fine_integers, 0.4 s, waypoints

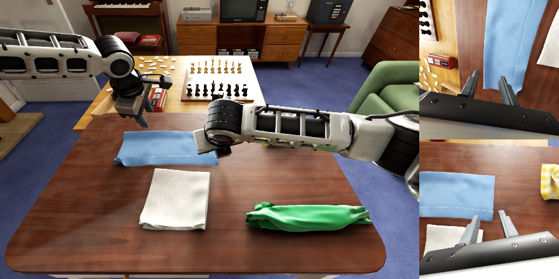R 477 -17 881, 49 4 -87, 25 -96 10, 42. L 556 184 925, 32 0 -95, -94 13 -32, 42. Base. Head 0 46. Camera 121 0 1276, 70 0 -72, 0 -100 0
47745,-1736,88068,29749,4241,7932,4182,55588,18389,92549,-18978,21706,-3148,4216,0,0,0,2,7989

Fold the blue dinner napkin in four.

48075,-1507,87153,30488,1962,7839,4182,57178,14674,91670,-11181,26340,-1466,4216,-9,0,1,2,7981
